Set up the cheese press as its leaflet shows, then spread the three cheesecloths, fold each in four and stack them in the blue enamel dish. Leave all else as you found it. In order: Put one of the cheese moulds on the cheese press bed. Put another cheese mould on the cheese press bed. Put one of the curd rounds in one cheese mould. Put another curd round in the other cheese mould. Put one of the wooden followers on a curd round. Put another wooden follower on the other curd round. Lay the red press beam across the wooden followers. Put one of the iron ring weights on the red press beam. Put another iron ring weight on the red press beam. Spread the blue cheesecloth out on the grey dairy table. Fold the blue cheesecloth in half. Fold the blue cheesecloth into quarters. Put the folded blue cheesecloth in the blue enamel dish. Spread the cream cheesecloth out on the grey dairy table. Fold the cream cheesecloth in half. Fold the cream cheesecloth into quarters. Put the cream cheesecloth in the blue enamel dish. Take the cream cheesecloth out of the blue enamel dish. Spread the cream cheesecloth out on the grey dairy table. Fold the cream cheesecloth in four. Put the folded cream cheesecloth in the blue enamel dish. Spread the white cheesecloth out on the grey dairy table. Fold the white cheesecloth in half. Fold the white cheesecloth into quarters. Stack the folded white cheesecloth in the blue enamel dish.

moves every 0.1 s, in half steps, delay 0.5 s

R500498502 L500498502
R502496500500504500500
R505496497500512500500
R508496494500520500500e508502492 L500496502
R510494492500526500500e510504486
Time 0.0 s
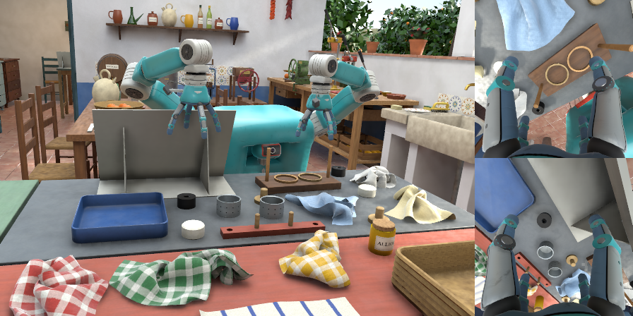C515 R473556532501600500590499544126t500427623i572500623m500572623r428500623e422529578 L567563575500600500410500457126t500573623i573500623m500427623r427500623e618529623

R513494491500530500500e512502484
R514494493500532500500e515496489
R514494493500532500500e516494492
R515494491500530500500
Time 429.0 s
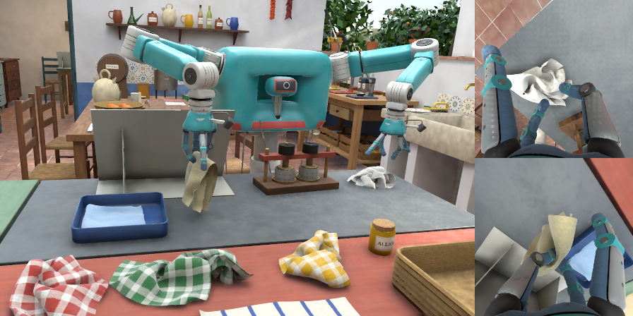C515 R475570504500600500403500477000t500499623i575500622m500512623r425500622e428501557 L634582587498600503542504409026t500520623i592500612m500480623r404500609e675497637

hold
hold
R500498502
hold
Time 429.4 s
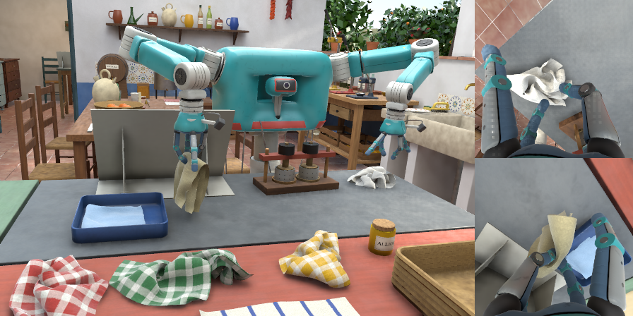C515 R473570503500600500403500477000t500499623i575500622m500512623r425500622e427501557 L634582587498600503542504409026t500520623i592500612m500480623r404500609e675497637

R496498501
R482502498e498498501
R465508493e490498508
R457510491
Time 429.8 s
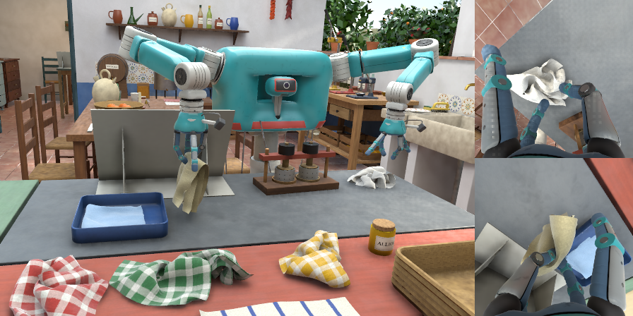C515 R473570503500600500403500477000t500499623i575500622m500512623r425500622e427501557 L634582587498600503542503409026t500520623i592500612m500480623r404500609e675497637

R456512493
R457512491
R457512491
R457512491
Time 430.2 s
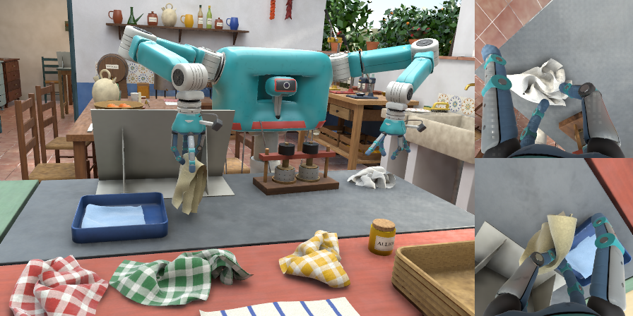C515 R469571502500600500403500477000t500499623i575500622m500512623r425500622e426501558 L634582587498600503542504409026t500520623i592500612m500480623r404500609e675497637

R457512491
R457514491500500502500
R459514492
R459516492499500504500
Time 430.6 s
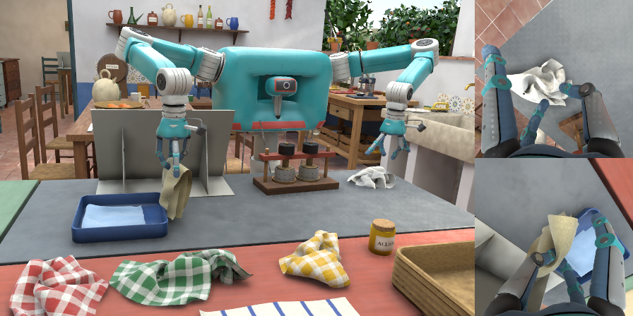C515 R460575500500600500403500477000t500499623i575500622m500512623r425500622e423502560 L634582587498600503542503409026t500520623i592500612m500480623r404500609e675497637

R459516492499500504500
R461516492499500504500
R461516492499500504500
R463516491
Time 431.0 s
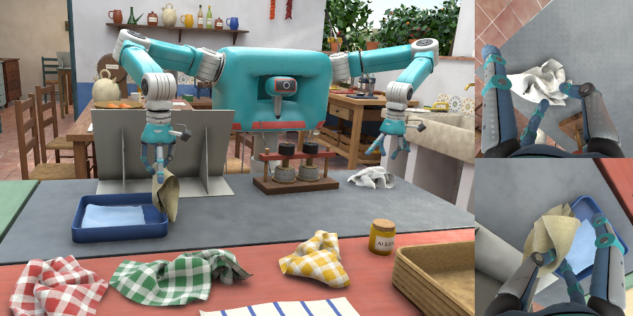C515 R451578498500600500403500477000t500499623i575500622m500512623r425500622e422504561 L634582587498600503542503409026t500520623i592500612m500480623r404500609e675497637

R467514494500500502500
R474510496500500502500
R482506498
R490502500500500502500
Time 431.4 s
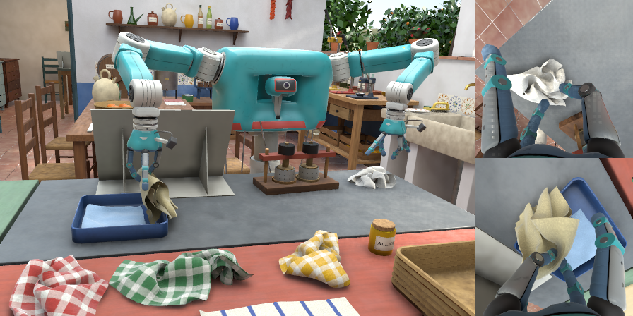C515 R442582496497600500403497477000t500499623i575500622m500512623r425500622e421506561 L634582587498600503542503409026t500520623i592500612m500480623r404500609e675497637

hold
hold
hold
hold
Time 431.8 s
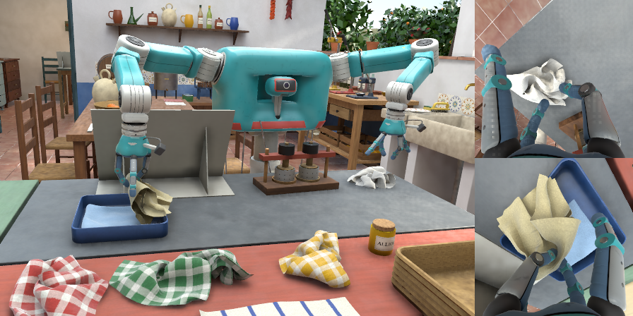C515 R436585494496600500403496477000t500499623i575500622m500512623r425500622e421508561 L634582587498600503542503409026t500520623i592500612m500480623r404500609e675497637

hold
hold
R501494502
R507486504501500496500
